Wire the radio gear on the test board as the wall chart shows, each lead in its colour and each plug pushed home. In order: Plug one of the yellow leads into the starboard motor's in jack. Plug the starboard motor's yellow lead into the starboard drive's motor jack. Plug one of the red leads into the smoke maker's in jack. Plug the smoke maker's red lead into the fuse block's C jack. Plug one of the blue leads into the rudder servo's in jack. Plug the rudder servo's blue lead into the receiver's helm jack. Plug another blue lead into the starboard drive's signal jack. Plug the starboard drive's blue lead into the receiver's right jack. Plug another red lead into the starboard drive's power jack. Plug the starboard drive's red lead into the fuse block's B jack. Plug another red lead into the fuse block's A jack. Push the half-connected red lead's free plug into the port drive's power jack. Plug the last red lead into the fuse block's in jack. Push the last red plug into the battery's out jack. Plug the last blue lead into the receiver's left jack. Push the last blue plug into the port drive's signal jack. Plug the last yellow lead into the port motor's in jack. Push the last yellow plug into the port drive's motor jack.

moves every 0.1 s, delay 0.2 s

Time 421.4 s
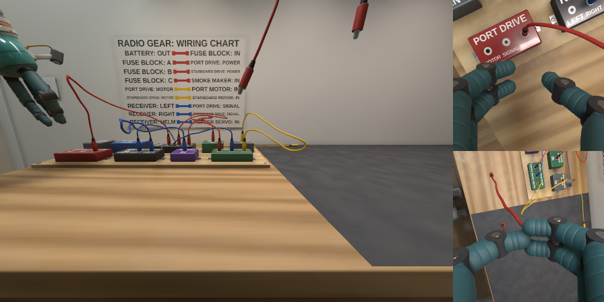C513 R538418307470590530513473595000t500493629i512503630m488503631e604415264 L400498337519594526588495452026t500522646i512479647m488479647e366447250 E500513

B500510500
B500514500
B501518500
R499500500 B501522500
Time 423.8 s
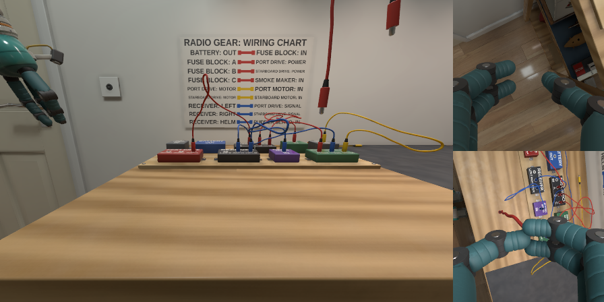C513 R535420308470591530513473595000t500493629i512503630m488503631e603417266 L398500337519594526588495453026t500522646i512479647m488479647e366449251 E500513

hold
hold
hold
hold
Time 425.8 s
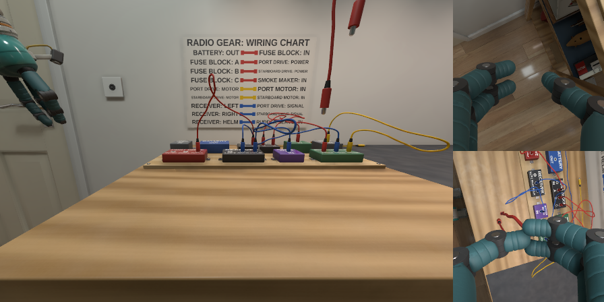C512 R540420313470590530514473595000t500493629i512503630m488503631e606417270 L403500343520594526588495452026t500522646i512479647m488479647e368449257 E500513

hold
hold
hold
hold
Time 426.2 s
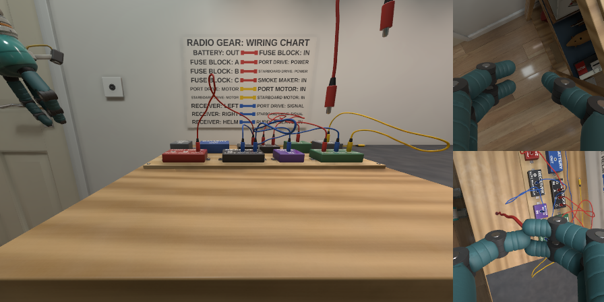C512 R540420313470591530514473595000t500493629i512503630m488503631e606417270 L403500343520594526588495452026t500522646i512479647m488479647e368449257 E500513

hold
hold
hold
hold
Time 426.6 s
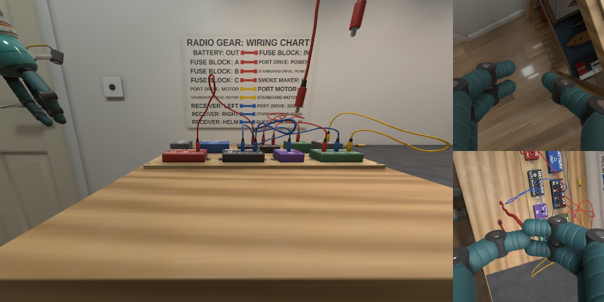C512 R540420313470591530514473595000t500493629i512503630m488503631e606417270 L403500343520594526588495452026t500522646i512479647m488479647e368449257 E500513

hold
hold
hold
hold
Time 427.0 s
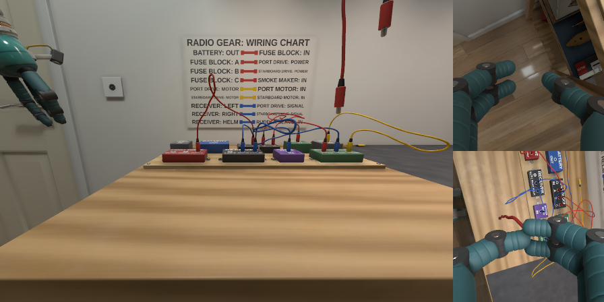C512 R540420313470591530514473595000t500493629i512503630m488503631e606417270 L403500343520594526588495452026t500522646i512479647m488479647e368449257 E500513

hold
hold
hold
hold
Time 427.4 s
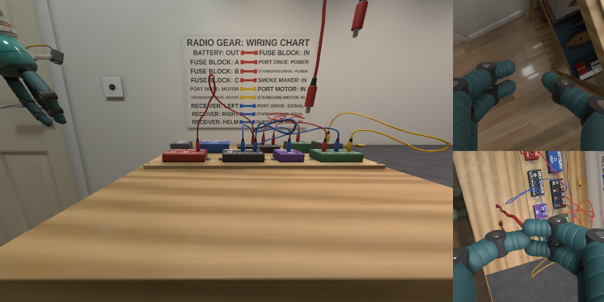C512 R540420313470590530514473595000t500493629i512503630m488503631e606417270 L403500343520594526588495452026t500522646i512479647m488479647e368449257 E500513

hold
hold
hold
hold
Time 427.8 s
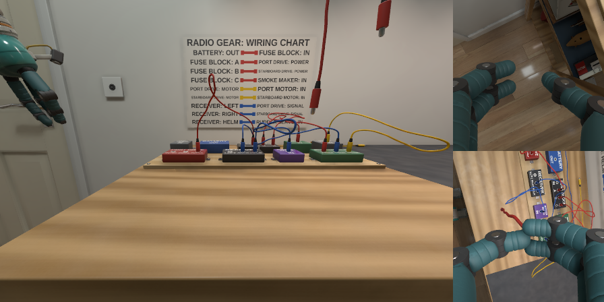C512 R540420313470591530514473595000t500493629i512503630m488503631e606417270 L403500343520594526588495452026t500522646i512479647m488479647e368449257 E500513

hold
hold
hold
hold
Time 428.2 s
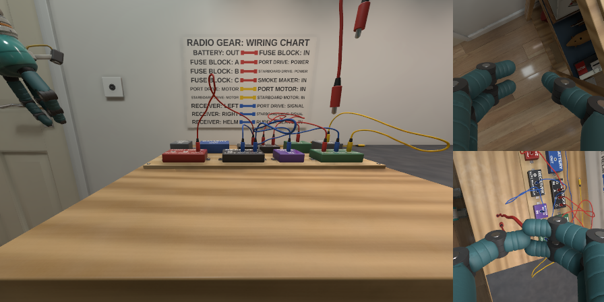C512 R540420313470591530514473595000t500493629i512503630m488503631e606417270 L403500343520594526588495452026t500522646i512479647m488479647e368449257 E500513

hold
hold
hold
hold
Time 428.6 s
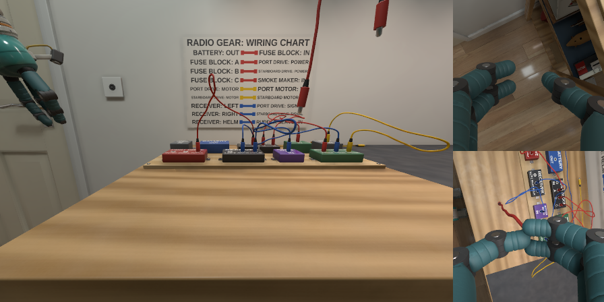C512 R540420313470591530514473595000t500493629i512503630m488503631e606417270 L403500343520594526588495452026t500522646i512479647m488479647e368449257 E500513

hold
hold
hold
R505511500501500498500 L511482496501501499500
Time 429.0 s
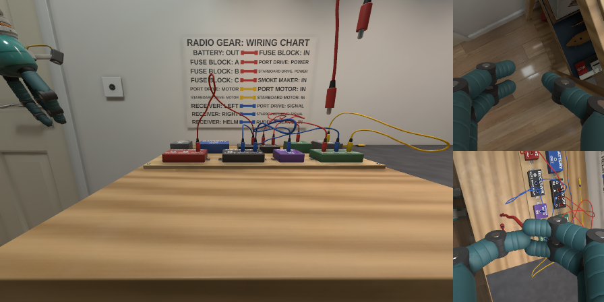C512 R540420313470591530514473595000t500493629i512503630m488503631e606417270 L403500343520594526588495452026t500522646i512479647m488479647e368449257 E500513

R511523501502501497500 L523466491501501497500
R514527501502501496500 L532469487501501497500
R513527501502501496500 L539480485501501497500
R512527501503501496500 L543491483501501497500
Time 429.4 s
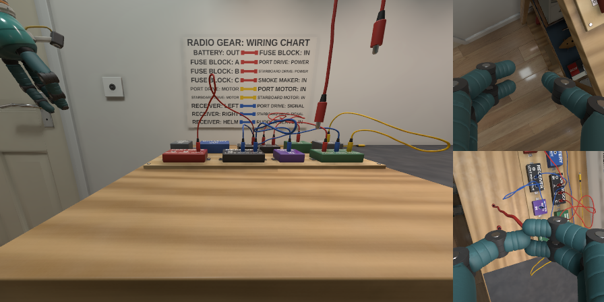C512 R543427313474591532514470594000t500493629i512503630m488503631e609420269 L410491341522594527587494451026t500522646i512479647m488479647e369448257 E500513

R512526501503501496500 L547498482501502496500
R513526501502501496500 L550500481501502496500
R513526501502501496500 L550500480501501496500
R511525500502501496500 L550500481501501496500e506496512
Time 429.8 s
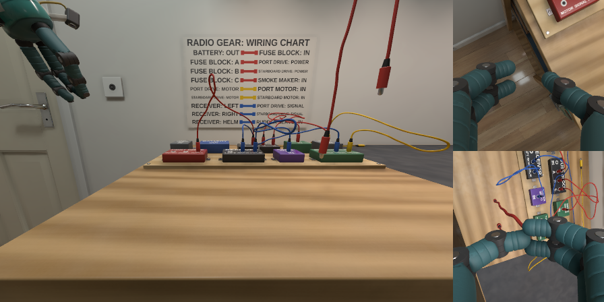C512 R549439314480591537513466593000t500493629i512503630m488503631e616425266 L429487333527592529585491449026t500523646i512479647m488479647e369446257 E500513

R509523500502501496500 L549501481501502496500e509494515
R506518500 L549500481501502497500
R503514500e505503494 L549501481501501497500
R500510500 L549500482502501496500
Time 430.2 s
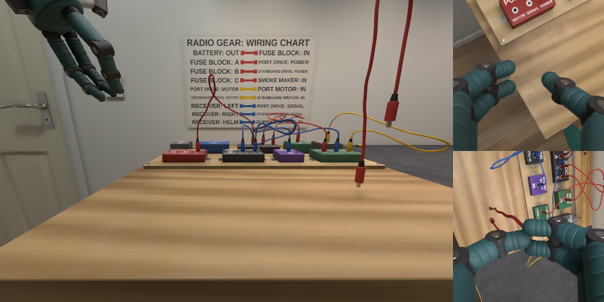C512 R550448309485591539512462592000t500493629i512503630m488503631e619428259 L449486318532590530584487448026t500523646i512479647m488479647e370444256 E500513

R498508500 L549500482502502496500
R495506500 L549500481501502496500
R493505500 L550500481501501496500
R491504500 L550500481501501496500e533492531
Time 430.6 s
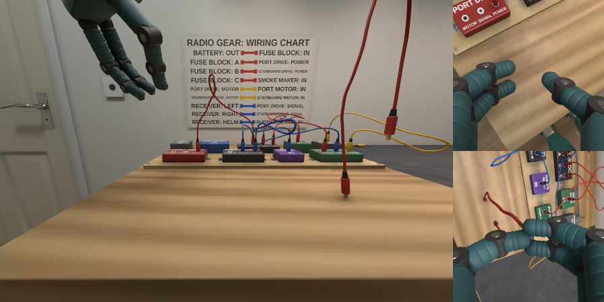C512 R553454314486591540513462592000t500493629i512503630m488503631e622431262 L474488316537587531582485445026t500523646i512479647m488479647e380444275 E500513

R489503500 L549501481501502496500
R487502499 L547505482502502496500
R487502499 L545512483502501497500
R489501500 L540517485501501497500
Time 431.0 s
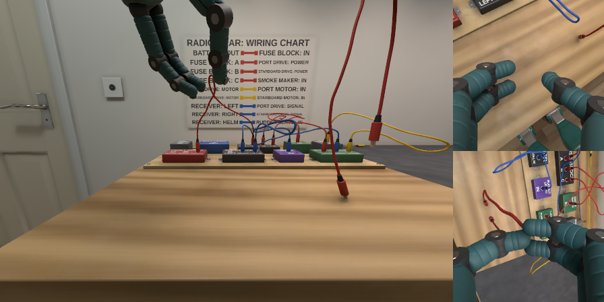C512 R546454309486591539512462592000t500493629i512503630m488503631e618429259 L493487302542585532581481444026t500523646i512479647m488479647e392440281 E500513

R492501500 L534520487501501496500e533506519
R496500500 L525518492
L517514496
L512511498
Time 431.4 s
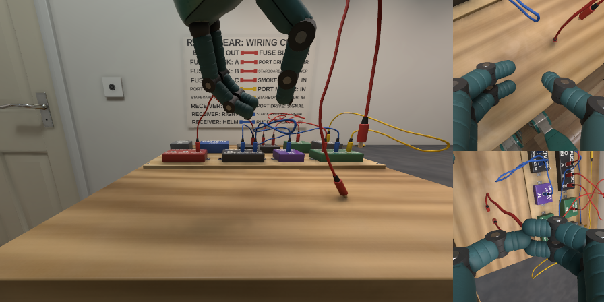C512 R544456314486591539513462592000t500493629i512503630m488503631e618429267 L513496302547582533578479442026t500523646i512479647m488479647e412443299 E500513

L510510498
L509510499
L509510499
L509509499
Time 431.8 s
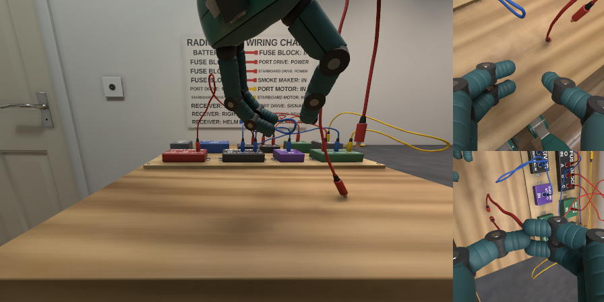C512 R544456314486591539513462592000t500493629i512503630m488503631e617428267 L518500301547582533578478442026t500523646i512479647m488479647e419445303 E500513

L509509500
L509509499
L509509499
L509509499
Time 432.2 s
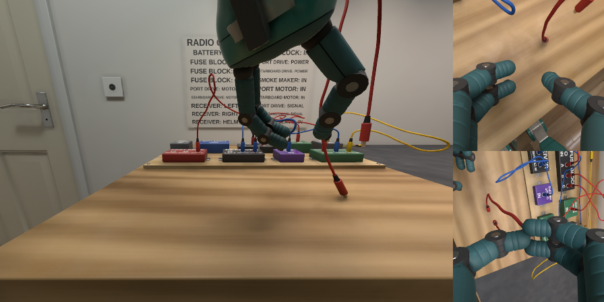C512 R544456314486591539513462592000t500493629i512503630m488503631e617429267 L522505300547582533578479442026t500523646i512479647m488479647e424448305 E500513

L508508499
L505505499
hold
hold
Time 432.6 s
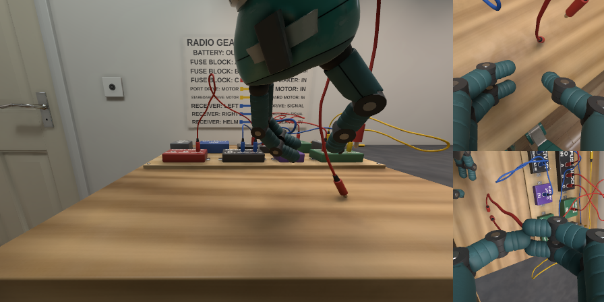C512 R544456314486591539513462592000t500493629i512503630m488503631e617429267 L526508300547582533578479442026t500523646i512479647m488479647e429451307 E500513

L500500500
hold
L501500500
hold
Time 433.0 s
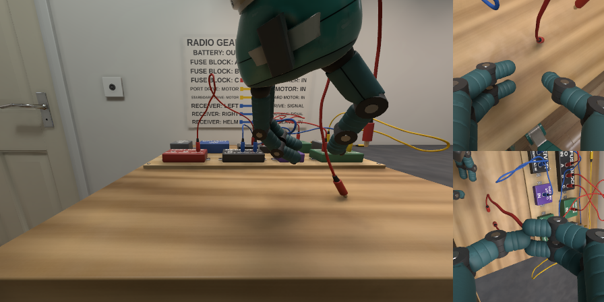C512 R544456314486591539513462592000t500493629i512503630m488503631e618429267 L526508300547582533578479442026t500523646i512479647m488479647e430451307 E500513

L501500500
hold
hold
hold
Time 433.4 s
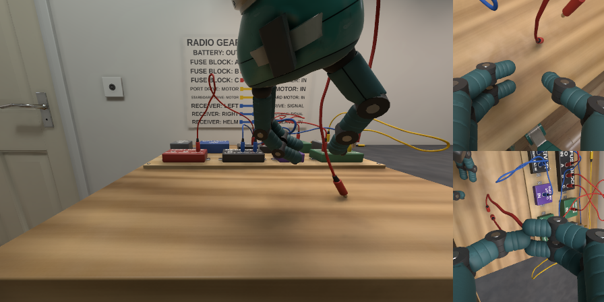C512 R544456314486591539513462592000t500493629i512503630m488503631e617429267 L526508300547582533578479442026t500523646i512479647m488479647e430451307 E500513

hold
hold
hold
hold
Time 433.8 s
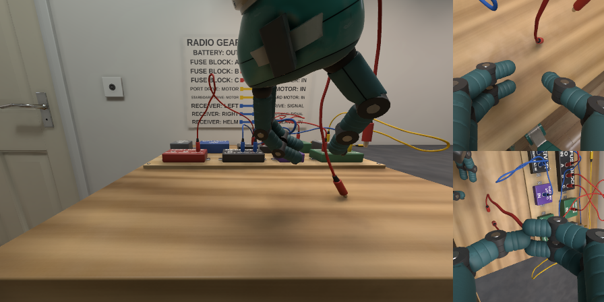C512 R544456314486591539513462592000t500493629i512503630m488503631e617429267 L526508300547582533578479442026t500523646i512479647m488479647e430451307 E500513

hold
hold
hold
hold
